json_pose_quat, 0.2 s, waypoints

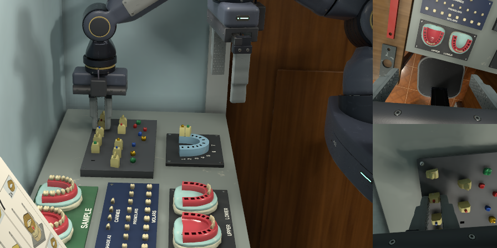R 613 -314 34, 0 1 -100, -99 17 0, 17. L 451 95 275, 0 0 -100, 0 -100 0, 110. Base. Camera 686 934 580, -19 -90 -40, -98 19 4
{"right": {"position": [0.613, -0.314, 0.034], "rotation": [0.001, -0.644, 0.765, 0.003], "gripper": 0.017}, "left": {"position": [0.451, 0.095, 0.275], "rotation": [0.000, -1.000, 0.000, 0.001], "gripper": 0.110}, "base": [0.000, 0.000, 0.000]}

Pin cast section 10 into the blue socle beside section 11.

{"right": {"position": [0.613, -0.314, 0.036], "gripper": 0.013}}
